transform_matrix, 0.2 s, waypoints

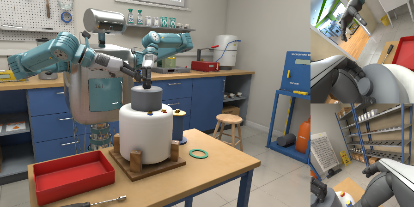R 600 -81 1132, -41 71 -57, 87 50 0, 96, tips 15 -12 123, 21 106 124, 4 106 125. L 480 72 1070, 1 -1 -100, -87 50 -1, 50, tips 15 -12 124, 21 -79 125, 4 -75 125. Base. Camera 1331 -402 1243, -82 51 -26, 52 86 3
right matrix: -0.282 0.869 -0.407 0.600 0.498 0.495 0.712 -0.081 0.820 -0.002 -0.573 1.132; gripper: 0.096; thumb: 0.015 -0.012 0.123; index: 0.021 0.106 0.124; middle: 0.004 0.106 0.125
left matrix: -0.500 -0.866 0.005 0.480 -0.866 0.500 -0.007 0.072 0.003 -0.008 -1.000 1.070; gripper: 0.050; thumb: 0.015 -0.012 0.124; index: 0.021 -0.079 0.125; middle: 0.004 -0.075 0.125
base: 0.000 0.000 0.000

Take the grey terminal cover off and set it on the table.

left matrix: -0.501 -0.866 0.001 0.479 -0.866 0.501 -0.002 0.073 0.001 -0.002 -1.000 1.066; gripper: 0.034; thumb: 0.016 -0.013 0.124; index: 0.021 -0.075 0.125; middle: 0.004 -0.070 0.125
